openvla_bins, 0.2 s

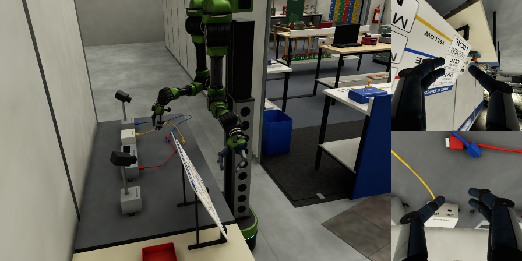R -259 -29 1949, -20 94 27, 51 33 -79, 44, tips 0 -31 145, 12 30 146, -12 30 147. L 139 153 1243, -33 84 -42, 90 15 -40, 44, tips 0 31 145, 12 -30 146, -12 -30 147. Base. Camera 899, -3 -91 -42

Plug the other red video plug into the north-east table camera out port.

136 134 129 136 105 113 89 128 128 128 128 128 128 128 128 128 128 128 128 128 128 128 89 128 128 128 128 128 128 128 128 128 128 128 128
